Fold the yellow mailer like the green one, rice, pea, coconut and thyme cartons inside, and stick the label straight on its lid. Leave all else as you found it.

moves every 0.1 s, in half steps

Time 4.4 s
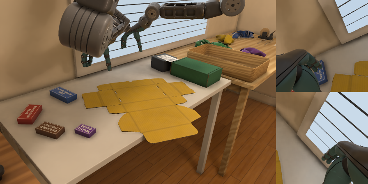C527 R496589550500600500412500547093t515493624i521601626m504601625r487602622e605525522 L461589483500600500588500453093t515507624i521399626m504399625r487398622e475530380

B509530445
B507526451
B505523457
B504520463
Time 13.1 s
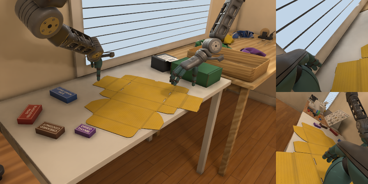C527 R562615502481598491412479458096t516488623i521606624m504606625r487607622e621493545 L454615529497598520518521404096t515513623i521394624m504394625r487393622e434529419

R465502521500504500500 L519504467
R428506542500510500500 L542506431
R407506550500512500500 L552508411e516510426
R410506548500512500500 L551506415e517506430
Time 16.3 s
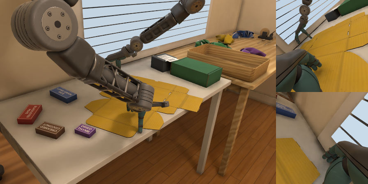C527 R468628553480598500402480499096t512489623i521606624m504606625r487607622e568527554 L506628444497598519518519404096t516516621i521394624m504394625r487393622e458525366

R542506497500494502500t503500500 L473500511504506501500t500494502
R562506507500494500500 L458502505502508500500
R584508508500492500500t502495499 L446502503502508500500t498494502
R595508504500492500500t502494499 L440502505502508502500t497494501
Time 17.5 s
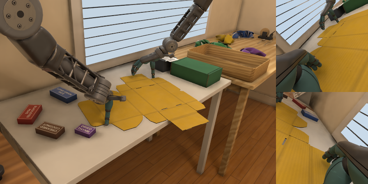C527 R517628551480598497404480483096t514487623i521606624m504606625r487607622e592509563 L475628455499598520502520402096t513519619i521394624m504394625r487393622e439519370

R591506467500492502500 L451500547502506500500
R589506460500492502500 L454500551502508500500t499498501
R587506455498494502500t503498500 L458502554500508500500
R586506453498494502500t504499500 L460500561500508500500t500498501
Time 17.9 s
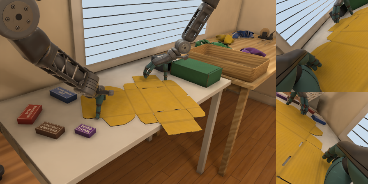C527 R533627543480598496405480478096t513487622i521606624m504606625r487607622e600504561 L465628465501598520497520402096t513520619i521394624m504394625r487393622e436520375

R583508448500492502500t505499500 L461500565502508500500e479510542
R578508443500492502500t506499500 L462500570502508500500e477510550
R572508440498494502500 L464500574502508498500t500497502e478510557
R567506437498494502500t508500500 L467500579502508500500t500497502e478510563
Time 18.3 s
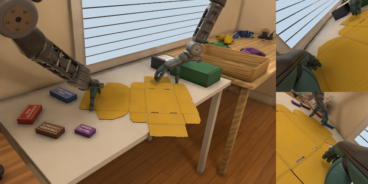C527 R548628533481598495406480472096t512486622i521606624m504606625r487607622e605501558 L457628481502598520491521403096t514521618i521394624m504394625r487393622e430521385

R559506437498492502500t509501501 L471502578500508500500t501497502e479510567
R548506437498492502500 L472502580500508500500e483508570
R538506437497494503500t509502501 L474500580502506500500e487508569
R528506437497494503500t508503501 L476500581502506500500t499494502e493508570
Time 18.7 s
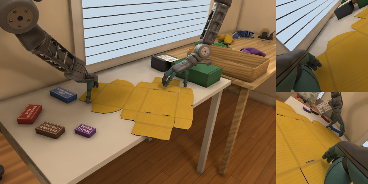C527 R556628521481598494408481467096t513484622i521606624m504606625r487607622e609501555 L452628498502598520486520403096t515522618i521394624m504394625r487393622e425522401

R524506436497494503500t509504502 L478502581502508498500t499494502e499508569
R516506436497494503500t509506502 L480502584502508498500
R510506435497494503500t509507503 L483502580502508500500t498496502
R502506433497494503500t509508503 L485500581502508500500
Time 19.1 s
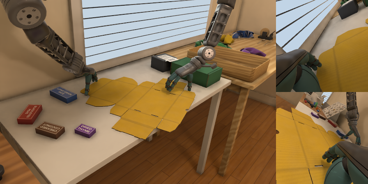C527 R559628509482598494410481461096t514483621i521606624m504606625r487607622e611503551 L447628515504598520481520404096t515521618i521394624m504394625r487393622e424522417

R496504434497494503500t509509503 L487502579502508500500
R492504441495494503500t509511504 L493502568502508500500
R496500454495496503500t504513504i500492502m500495500r500495500 L498498549502506500500t499495502
R506480471497498505500t500510503i500490501 L490478527502504498500
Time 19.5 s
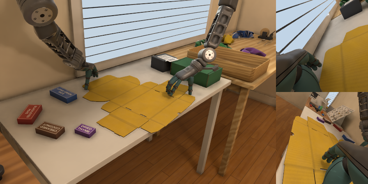C527 R559627500483598492411481458096t518489623i521601625m504603625r488604622e612505548 L446627528505598519476520405096t513519619i521394624m504394625r487393622e428523430

R516458485t498502501i500492501m500495500r500495500 L482456506
R517442498i500495500m500495500r500495500 L478442495t501496503
R512442503i500495500m500495500r500495500 L486442497t502496503
R508462500i500495500m500495500r500495500 L493464496
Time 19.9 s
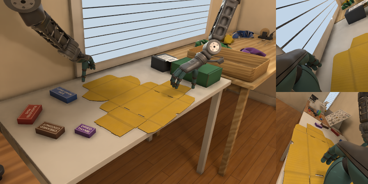C527 R562616499481598491412479458091t516488623i521592625m504597625r488597622e616497550 L442616528505598520476521405096t515513623i521394624m504394625r487393622e418514431

Ri500495500m500495500r500495500
Ri500495500m500495500r500495500 L500500498
Ri500495500m500495500r500495500
Ri500495500m500495500r500495500
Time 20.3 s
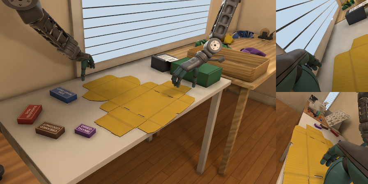C527 R562616499481598491412479458085t516488623i521586625m504591625r488591622e616495551 L442615528505598520476521405096t515513623i521394624m504394625r487393622e417512431

Ri500495500m500495500r500495500
R500500500i500495500m500495500r500495500
Ri500495500m500495500r500495500
Ri500495500m500495500r500495500
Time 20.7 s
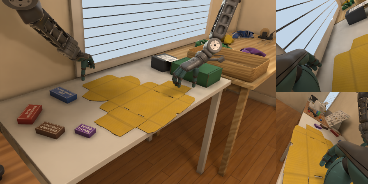C527 R562615499481598491412479458079t516488623i521580625m504585625r488585622e616495551 L442615528505598520476521405096t515513623i521394624m504394625r487393622e417512431

Ri500495500m500495500r500495500
Ri500495500m500495500r500495500
Ri500495500m500495500r500495500
Ri500495500m500495500r500495500
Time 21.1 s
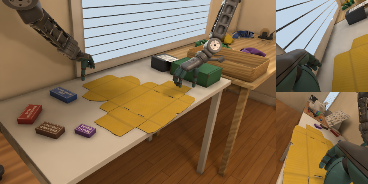C527 R562615499481598491412479458073t516488623i521574625m504578625r488578622e616495551 L442615528505598520476521405096t515513623i521394624m504394625r487393622e417512431

Ri500495500m500495500r500495500
Ri500495500m500495500r500495500
Ri500495500m500495500r500495500
Ri500495500m500495500r500495500
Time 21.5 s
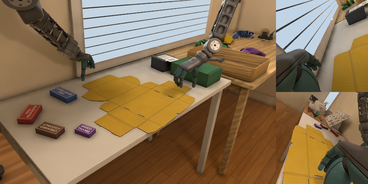C527 R562616499481598491412479458066t516488623i521567625m504572625r488572622e616495551 L442615528505598520475521405096t515513623i521394624m504394625r487393622e417512431

Ri500495500m500495500r500495500
Ri500495500m500495500r500495500
Ri500495500m500495500r500495500
Ri500495500m500495500r500495500
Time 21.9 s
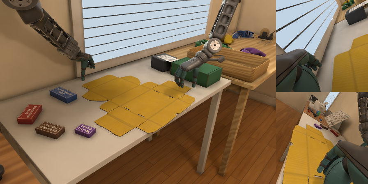C527 R562616499481598491412479458060t515488623i521561626m504566625r488565622e616495551 L442615528505598520475521405096t515513623i521394624m504394625r487393622e417512431

Ri500495500m500495500r500495500
Ri500494500m500495500r500495500
Ri500494500m500495500r500495500
Ri500494500m500495500r500495500
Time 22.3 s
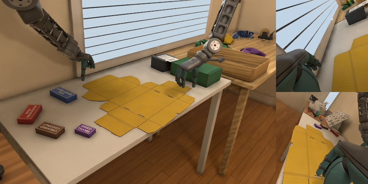C527 R562616499481598491412479458054t515488623i521554626m504559626r488559622e616495551 L442615528505598520476521405096t515513623i521394624m504394625r487393622e417512431

Ri500495500m500495500r500495500
Rm500495500r500495500
Rm500495500r500495500
Rt500506502m500499500r500496500
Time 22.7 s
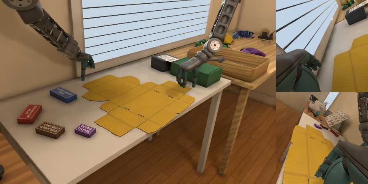C527 R562616499481598491412479458048t515488623i521550626m504553626r488553622e616495551 L442615528505598520475521405096t515513623i521394624m504394625r487393622e417512431

Rt500517503i499494497m500498498
Rt500508501i500500499m500497500
Ri500502500
Rt499499499i501504502
